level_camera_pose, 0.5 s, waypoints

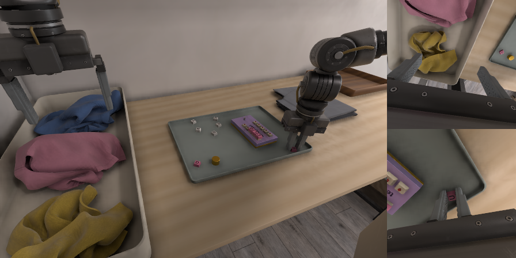R 331 405 461, 0 100 0, 100 0 -9, 17. L -215 171 292, 0 100 0, 91 0 41, 110. Camera 423, 1 59 81, 100 -1 0
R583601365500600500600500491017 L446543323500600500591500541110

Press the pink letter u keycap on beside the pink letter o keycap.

R573589372500600500600500508000
